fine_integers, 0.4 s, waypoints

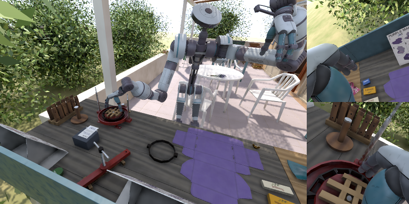R 492 -685 116, 11 -3 -99, -25 -97 0, 119, tips 21 -13 152, 30 129 154, 5 129 154. L 693 202 634, 0 0 -100, -100 0 0, 119, tips 21 14 152, 30 -130 154, 6 -130 154. Base. Camera 1426 -255 743, -86 -9 -49, -13 99 4
49188,-68490,11628,30935,-3936,1815,11900,2093,-1261,15186,2975,12885,15355,546,12938,15440,69310,20177,63399,-22212,22215,27,11900,2150,1364,15191,2991,-12959,15360,582,-13011,15448,0,0,0

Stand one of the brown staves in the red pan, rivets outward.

46026,-71156,17773,30939,-3795,1605,9600,2132,241,15293,2970,11412,15455,548,11683,15436,69303,20193,63400,-22210,22215,27,11900,2150,1364,15191,2991,-12959,15360,582,-13010,15449,-8,-4,0
